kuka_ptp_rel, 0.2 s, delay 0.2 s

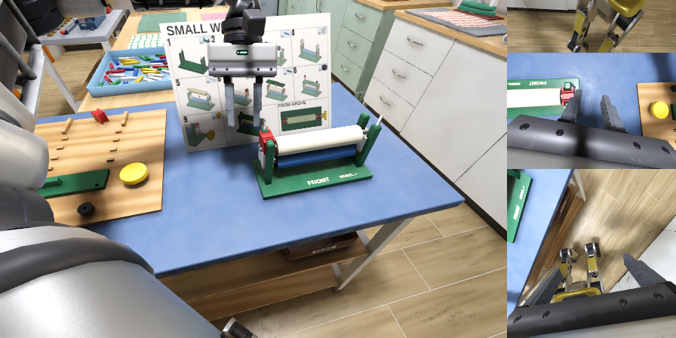R joints 129 50 -93 124 -54 98 -105, 297 -168 1120, 0 0 -100, 0 -100 0, 110. L joints 116 52 -113 93 -48 97 69, 388 238 1031, -40 -25 -88, -52 86 -1, 34. Torso joints 394. Base. Head 32 47. Camera 108 42 1266, 58 36 -73, 53 -85 0

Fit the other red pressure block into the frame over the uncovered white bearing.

R: PTP_REL {A1 -0.03, A2 0.08, A3 -0.02, A4 0.00, A5 -0.04, A6 0.01, A7 -0.08}
L: PTP_REL {A1 1.98, A2 10.17, A3 1.60, A4 5.03, A5 -10.90, A6 3.30, A7 -18.27}
L: GRIP(37.5)
